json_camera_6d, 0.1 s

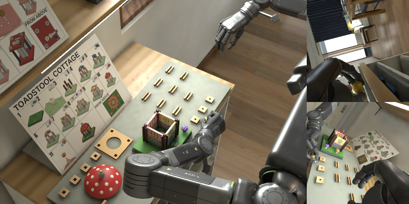R 275 -209 1461, -26 75 61, -80 18 -57, 32, tips 15 24 124, 24 71 125, 7 70 125, -10 41 66, -22 39 59. L 200 68 1432, -25 -36 90, -94 29 -15, 10, tips 15 -37 123, 23 -61 125, 6 -61 124, -10 -41 60, -21 -40 55. Base. Camera 2014, 0 -65 -76
{"right": {"position": [0.275, -0.209, 1.461], "rotation": [0.537, 0.635, -0.555, -0.804, 0.184, -0.566], "gripper": 0.032, "thumb": [0.015, 0.024, 0.124], "index": [0.024, 0.071, 0.125], "middle": [0.007, 0.070, 0.125], "ring": [-0.010, 0.041, 0.066], "little": [-0.022, 0.039, 0.059]}, "left": {"position": [0.200, 0.068, 1.432], "rotation": [0.209, 0.887, 0.412, -0.944, 0.292, -0.150], "gripper": 0.010, "thumb": [0.015, -0.037, 0.123], "index": [0.023, -0.061, 0.125], "middle": [0.006, -0.061, 0.124], "ring": [-0.010, -0.041, 0.060], "little": [-0.021, -0.040, 0.055]}, "base": [0.000, 0.000, 0.000]}

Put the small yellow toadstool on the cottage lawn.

{"right": {"position": [0.275, -0.209, 1.461], "rotation": [0.537, 0.635, -0.555, -0.804, 0.184, -0.566], "gripper": 0.032, "thumb": [0.016, 0.023, 0.124], "index": [0.024, 0.071, 0.125], "middle": [0.007, 0.070, 0.125], "ring": [-0.010, 0.040, 0.065], "little": [-0.021, 0.039, 0.059]}, "left": {"position": [0.199, 0.061, 1.426], "rotation": [0.215, 0.886, 0.411, -0.943, 0.298, -0.150], "gripper": 0.009, "thumb": [0.015, -0.037, 0.123], "index": [0.023, -0.061, 0.124], "middle": [0.006, -0.061, 0.124], "ring": [-0.010, -0.041, 0.060], "little": [-0.021, -0.040, 0.055]}, "base": [0.000, 0.000, 0.000]}
